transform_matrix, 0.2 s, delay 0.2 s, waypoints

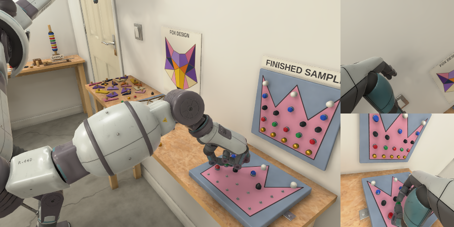R 635 -718 883, 12 14 -98, 76 -65 0, 0, tips 24 43 133, 27 72 135, 9 55 79. L 561 93 1345, 36 3 -93, -93 1 -36, 119, tips 22 14 152, 30 -130 154, 6 -130 154. Base. Camera 249 -1147 1346, 39 80 -46, 89 -45 -3
right matrix: 0.640 0.759 0.121 0.635 0.745 -0.651 0.144 -0.718 0.188 -0.002 -0.982 0.883; gripper: 0.000; thumb: 0.024 0.043 0.133; index: 0.027 0.072 0.135; middle: 0.009 0.055 0.079
left matrix: 0.007 -0.934 0.358 0.561 -0.999 0.006 0.033 0.093 -0.033 -0.358 -0.933 1.345; gripper: 0.119; thumb: 0.022 0.014 0.152; index: 0.030 -0.130 0.154; middle: 0.006 -0.130 0.154
base: 0.000 0.000 0.000

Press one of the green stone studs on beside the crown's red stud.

right matrix: 0.626 0.771 0.115 0.627 0.759 -0.636 0.141 -0.733 0.181 -0.001 -0.983 0.873; thumb: 0.026 0.053 0.128; index: 0.029 0.064 0.131
left matrix: 0.007 -0.939 0.345 0.561 -0.999 0.006 0.037 0.094 -0.037 -0.345 -0.938 1.345
